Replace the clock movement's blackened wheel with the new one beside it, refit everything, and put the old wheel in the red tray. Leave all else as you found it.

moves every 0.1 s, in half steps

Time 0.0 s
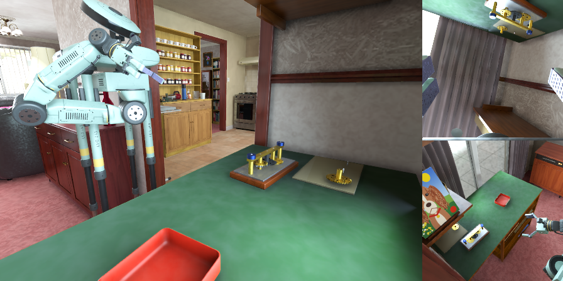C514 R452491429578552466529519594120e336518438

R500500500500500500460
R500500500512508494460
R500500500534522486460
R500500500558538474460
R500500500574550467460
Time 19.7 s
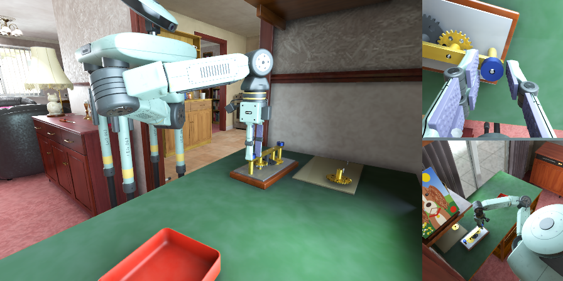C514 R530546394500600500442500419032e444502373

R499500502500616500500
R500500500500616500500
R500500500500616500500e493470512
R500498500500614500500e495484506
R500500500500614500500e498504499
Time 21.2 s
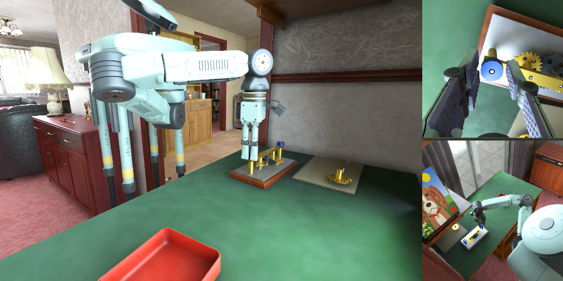C514 R530545394500600500554500584032e443494376

R501500498500616500500e498502499
R501500498500616500500e502498501
R501500498500616500500e501504498
R500500500500614500500e499496502
R500500500500616500500e500500500
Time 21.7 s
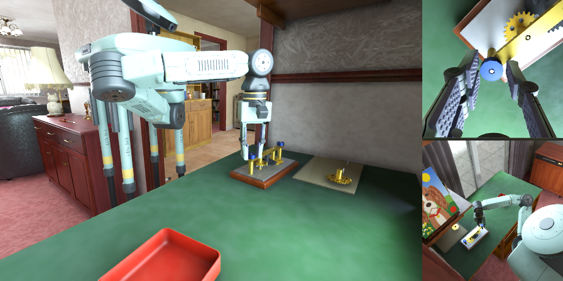C514 R531546394500600500600500497032e443494376

R500500500500616500500e501504498
R500500500500614500500e500500500
R500500500500606500500
R498500499499568502500
R498500499499528502500
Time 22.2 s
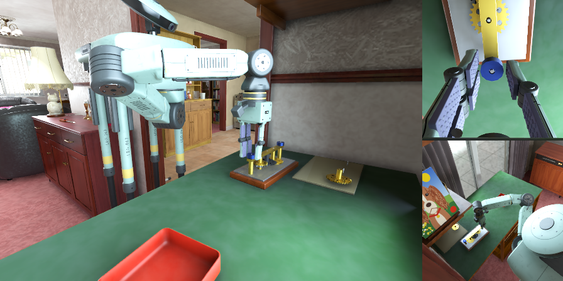C514 R530546394500600500566500425032e442490377

R500500500500504500500
R500500500501500498485
hold
hold
hold
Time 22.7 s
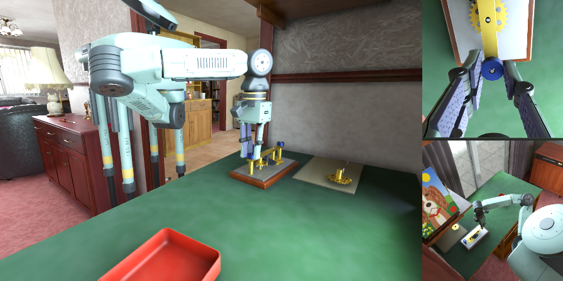C514 R530546394500600500565500424025e442490378

hold
hold
hold
R502500501500500500490
R502500501500492500500
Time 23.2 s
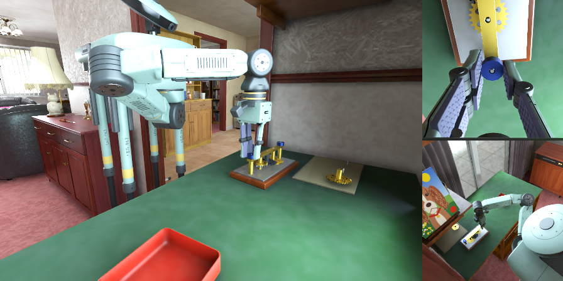C514 R530546394500600500566500425024e442490378

R502500501500454500500e507526488
R502500501500412500500
R502500501500388500500
R502500501500382500500
R502500501500384500500
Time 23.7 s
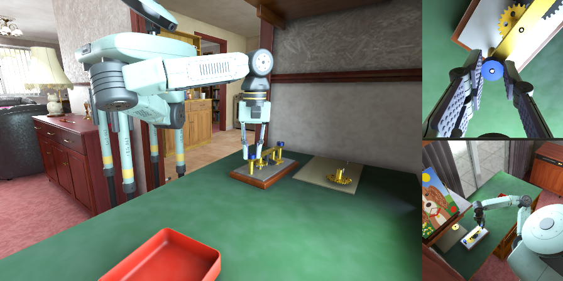C514 R531546394500600500600500496024e444499374

R502500501500382500500e506522492
R500500503500384500500e502510497
R500500503500384500500e499496502
R499500502500382500500e500502500
R499500502500382500500e499496502
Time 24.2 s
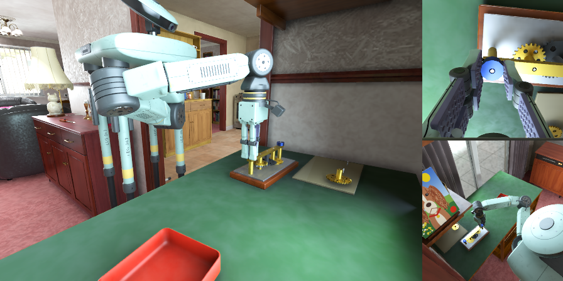C514 R531546394500600500554500584024e445502373

R499500502500384500500e503502500
R499500502500384500500e499496502
R499500502500384500500e500502500
R499500502500386500500e499498502
R497500500500386500500e500502500
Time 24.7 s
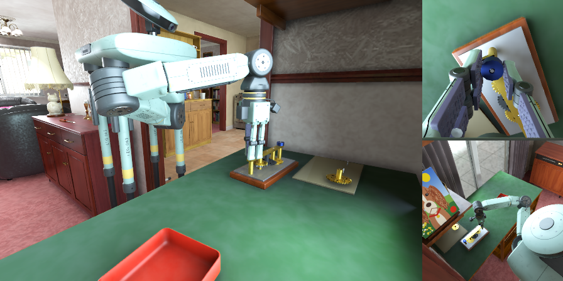C514 R530546394500600500456500590024e444502373

R497500500500384500500e502498501
R498500499500384500500e501504498
R498500499500384500500e502498501
R498500499499384502500e501504498
R498500499500386500500e499496502
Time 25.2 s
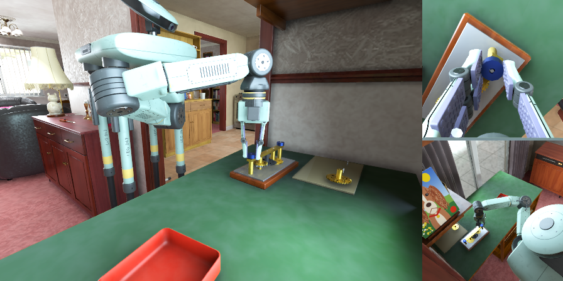C514 R530545394500600500400500508024e444502373

R498500499500384500500e500502500
R501500498500386500500e502496501
R501500498500386500500e503502500
R501500498500384500500e500498500
R501500498500386500500
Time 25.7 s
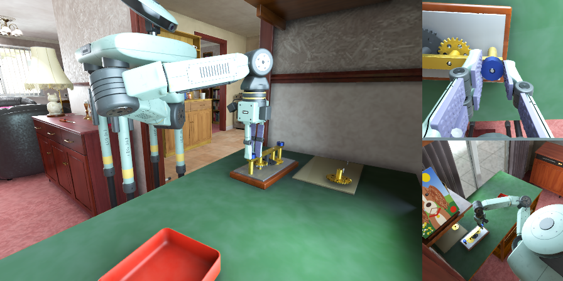C514 R530545394500600500441500419024e444502373

R501500498500392500510e509524492
R501500498500430500508
R500500500498474499500e498492503
hold
R500498500500500500500
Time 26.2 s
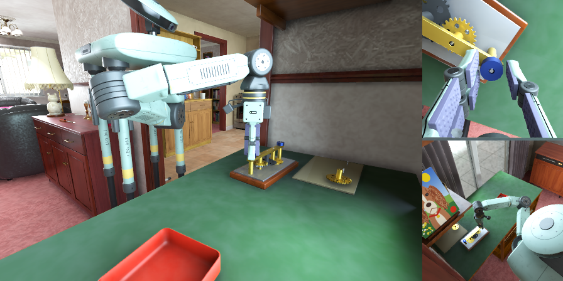C514 R530545394500600500479500402032e445504372

hold
hold
hold
R500500500500544500500
R500500500500586500500e487460513
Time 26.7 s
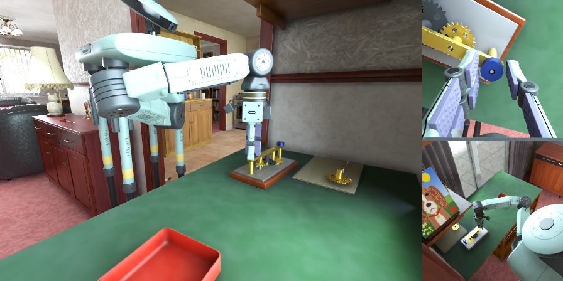C514 R530545394500600500460500409032e445503372

R499500502500606500500
R497500500500606500500
R497500500500606500500
R500500500500610500500e497484508
R502500501500610500500e502508497
